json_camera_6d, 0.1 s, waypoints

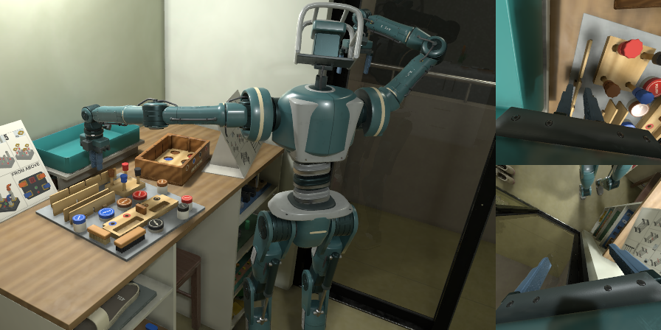R 426 -385 1800, -7 90 43, -97 5 -26, 110. L -577 2 1691, -7 90 42, 85 27 -45, 21. Base. Camera 869, 7 -90 -43
{"right": {"position": [0.426, -0.385, 1.800], "rotation": [0.250, 0.434, -0.865, -0.965, 0.045, -0.257], "gripper": 0.110}, "left": {"position": [-0.577, 0.002, 1.691], "rotation": [0.524, -0.327, 0.786, 0.849, 0.275, -0.452], "gripper": 0.021}, "base": [0.000, 0.000, 0.000]}

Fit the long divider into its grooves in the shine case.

{"right": {"position": [0.426, -0.385, 1.800], "rotation": [0.251, 0.434, -0.865, -0.965, 0.045, -0.257], "gripper": 0.110}, "left": {"position": [-0.579, 0.009, 1.694], "rotation": [0.527, -0.325, 0.785, 0.847, 0.278, -0.454], "gripper": 0.021}, "base": [0.000, 0.000, 0.000]}
